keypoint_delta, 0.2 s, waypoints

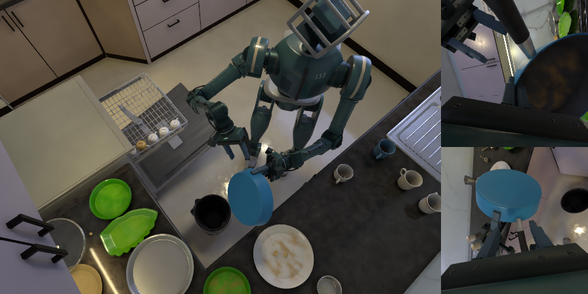R 72 1033 454, 40 78 -48, -80 55 22, 60. L 130 1064 390, -87 -26 -41, 0 85 -53, 3. Base. Camera 2158, 0 90 43, 100 0 0

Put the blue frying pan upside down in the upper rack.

R510527507508492502511497497 L500499501500494502500502497
